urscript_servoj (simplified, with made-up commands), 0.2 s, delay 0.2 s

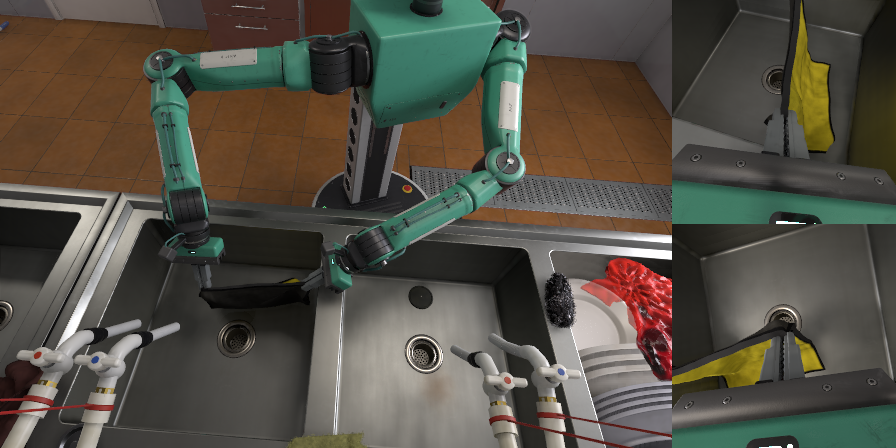R joints 102 108 -114 108 74 -51 28, 430 -672 257, 46 -10 -88, -37 -92 -9, 2. L joints 70 -22 -93 56 91 -36 144, 492 -434 235, -5 -76 -65, -97 19 -14, 3. Torso joints 539. Camera 875 -512 1089, -52 20 -83, 30 95 4
right: servoj([1.7831, 1.8861, -1.9966, 1.8822, 1.2873, -0.8975, 0.4910])
right: rq_move(249)
left: servoj([1.2239, -0.3788, -1.6258, 0.9750, 1.5955, -0.6321, 2.5094])
left: rq_move(249)
set_torso([0.539])

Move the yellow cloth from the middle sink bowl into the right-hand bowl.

right: servoj([1.7864, 1.8597, -1.9788, 1.8483, 1.3120, -0.9111, 0.4737])
right: rq_move(254)
left: servoj([1.1952, -0.3841, -1.5695, 0.9287, 1.6204, -0.5972, 2.4011])
left: rq_move(255)
